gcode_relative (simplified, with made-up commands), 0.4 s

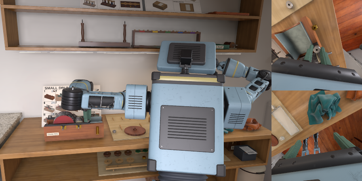R 381 -204 281, 0 0 -100, 0 -100 0, 110. L 199 567 131, 0 0 -100, -95 33 0, 24. Base. Camera -1116 146 654, 97 9 -24, 10 -99 2

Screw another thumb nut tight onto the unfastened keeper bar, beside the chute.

T2 G91 G1 X-0.1 Y0.0 Z0.0 A0.1 B-0.4 C-44.4 S19.5
